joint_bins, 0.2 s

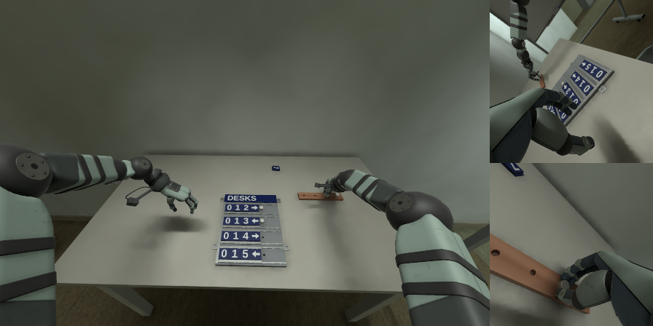R joints 101 24 27 51 24 -9 -24, 693 -364 29, 1 1 -100, 95 -31 0, 11, tips 13 27 105, 20 50 106, 6 51 105, -9 34 55. L joints 132 22 -4 86 -37 -49 -81, 510 228 137, 0 0 -100, -1 100 0, 48, tips 13 -9 105, 20 -69 106, 5 -69 105, -8 -34 55. Torso joints 676. Base. Camera 142 2 642, 78 2 -62, 3 -100 0

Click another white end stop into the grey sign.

132 129 128 131 130 127 128 0 129 131 127 127 126 128 127 126 128 128 128 126 128 128 128 128 128 128 128 152 128 128 128 128 128 128 128 128 128 128 128 128 128 128 128 128
